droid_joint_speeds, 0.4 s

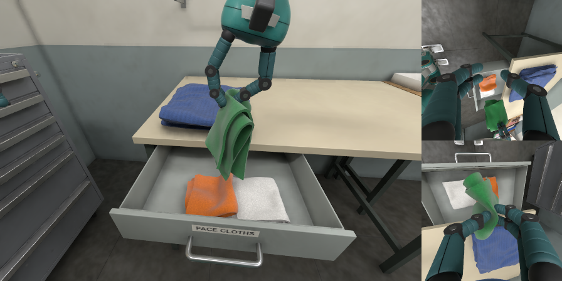R joints 108 39 -101 87 115 -57 -28, 480 3 956, 0 23 -97, 0 97 23, 4, tips 0 -10 143, 12 11 145, -12 11 146. L joints 109 105 -121 119 -82 40 26, 408 387 951, 34 -21 -91, 94 1 35, 30, tips 0 24 146, 12 -23 147, -12 -23 147. Torso joints 486. Base. Head 6 34. Camera 196 9 1061, 82 8 -56, 10 -100 0

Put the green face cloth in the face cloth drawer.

[-0.11, -0.28, 0.09, -0.29, 0.00, 0.11, -0.02, 1.00, 0.000, 0.000, 0.000, 0.000, 0.000, 0.000, 0.000, 0.000, 0.000, 0.01, 0.01, 0.00, 0.01, 0.00, 0.01, 0.00, 0.76, 0.000, 0.000, 0.000, 0.000, 0.000, 0.000, 0.000, 0.000, 0.000, -0.001, 0.000, 0.000, 0.000, 0.00, 0.00]
